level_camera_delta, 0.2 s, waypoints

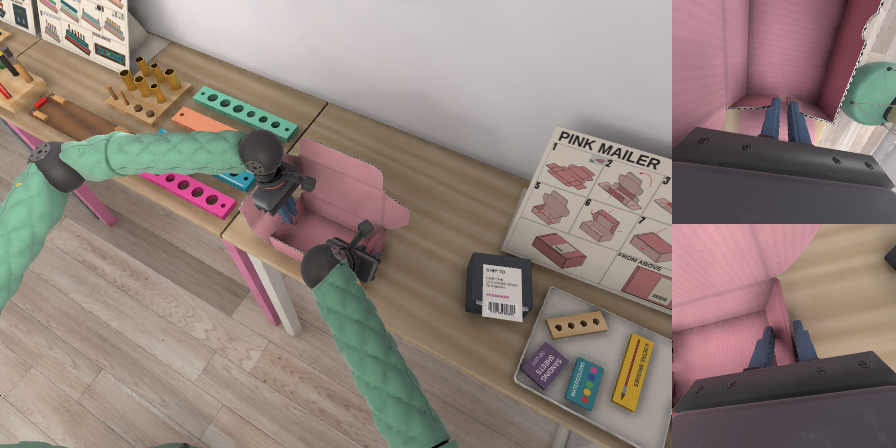R 13 906 465, 39 76 52, 84 -6 -55, 27. L -165 888 563, 12 99 -7, -56 0 -83, 12. Base. Camera 959, -6 86 51, 100 7 0

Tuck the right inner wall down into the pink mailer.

R508508503495496492491 L500506500500500500501 B500500500
